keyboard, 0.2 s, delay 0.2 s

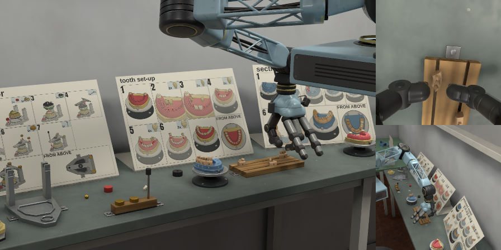R 304 552 1885, 0 100 -1, 54 -1 -84, 20, tips 0 -23 158, 30 125 157, 0 20 160, -30 124 158. Camera 600, 0 25 97, 100 -1 0

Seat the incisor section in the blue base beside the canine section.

> f9
